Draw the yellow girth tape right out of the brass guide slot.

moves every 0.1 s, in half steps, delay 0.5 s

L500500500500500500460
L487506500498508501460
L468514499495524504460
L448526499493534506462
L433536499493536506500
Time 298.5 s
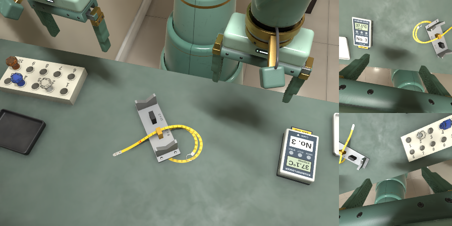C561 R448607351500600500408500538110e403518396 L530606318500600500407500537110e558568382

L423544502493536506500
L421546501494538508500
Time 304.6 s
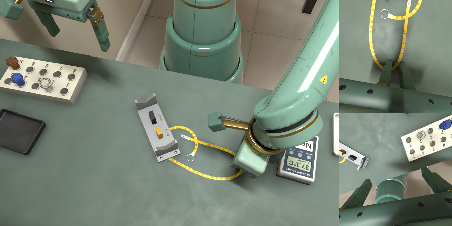C561 R448607351500600500408500538110e403518396 L529646300484598507545500589022e567553350

L502430499500500500540
L502418501500500500540
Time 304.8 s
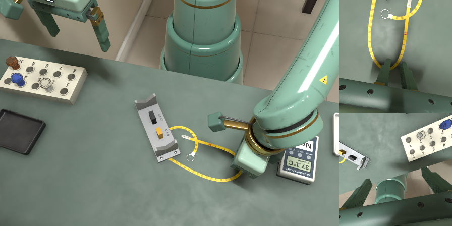C561 R448607351500600500408500538110e403518396 L529646300484598507545501589022e567553350

L501422502502500499540
L501436502502500499515
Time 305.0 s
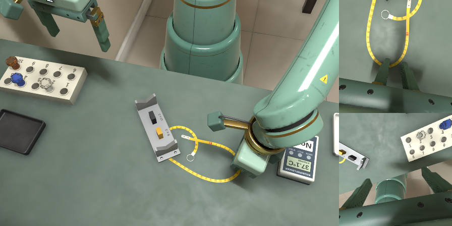C561 R448607351500600500408500538110e403518396 L529645301484598507545500589026e568554350

L500462500
hold
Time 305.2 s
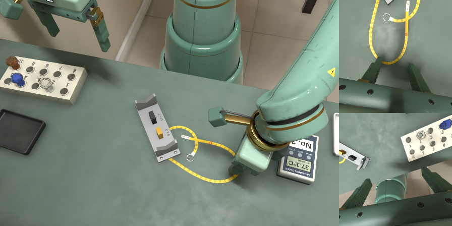C561 R448607351500600500408500538110e403518396 L529640300484598507545501589066e572554351

L501498502
L501498502
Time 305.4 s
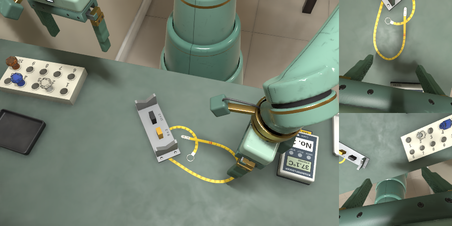C561 R448607351500600500408500538110e403518396 L529631300484599507545501589106e578554351

hold
hold
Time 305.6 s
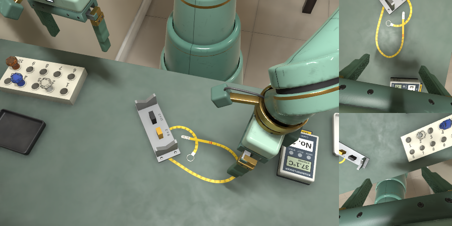C561 R448607351500600500408500538110e403518396 L529625300485599507545501589110e581554351

hold
hold
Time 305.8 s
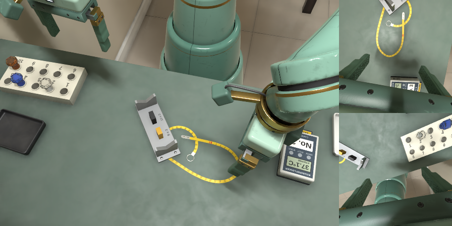C561 R448607351500600500408500538110e403518396 L529624300485599508545500589110e581553351

hold
hold
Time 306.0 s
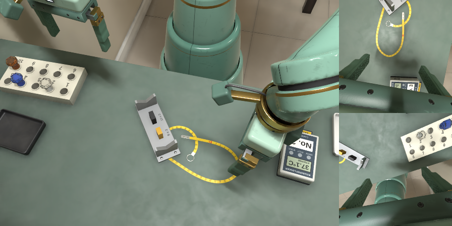C561 R448607351500600500408500538110e403518396 L529624301485598508545500589110e581553351

hold
hold
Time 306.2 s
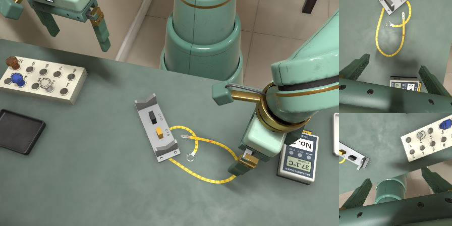C561 R448607351500600500408500538110e403518396 L529624301485598508545500589110e581553351

hold
hold
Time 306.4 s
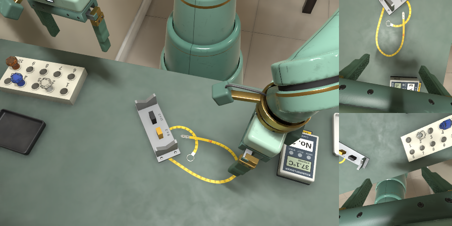C561 R448607351500600500408500538110e403518396 L529624301485598508545500589110e581553351

hold
hold
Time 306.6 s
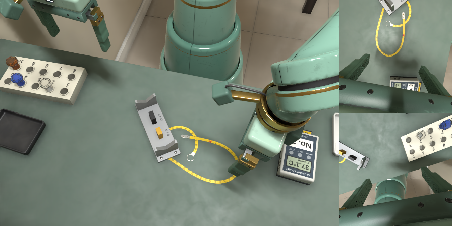C561 R448607351500600500408500538110e403518396 L529624301485598508545500589110e581553351

hold
hold
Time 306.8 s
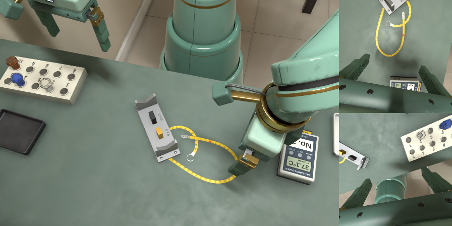C561 R448607351500600500408500538110e403518396 L529624301485598508545500589110e581553351

hold
hold
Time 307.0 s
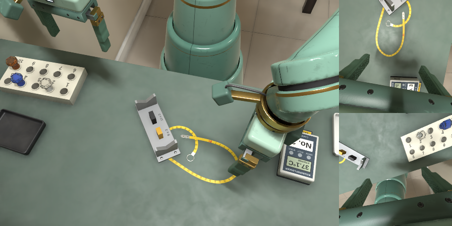C561 R448607351500600500408500538110e403518396 L529624301485598508545500589110e581553351

done
